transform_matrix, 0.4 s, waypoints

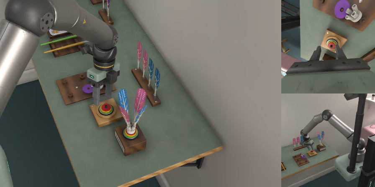R 473 280 901, -16 -25 -96, 85 45 -26, 49. Camera 222 -488 1873, 30 58 -76, 92 -40 5
matrix: -0.497 0.854 -0.155 0.473 0.856 0.453 -0.247 0.280 -0.140 -0.256 -0.956 0.901; gripper: 0.049

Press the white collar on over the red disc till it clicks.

matrix: -0.924 0.355 -0.144 0.466 0.368 0.719 -0.589 0.294 -0.105 -0.597 -0.795 0.904
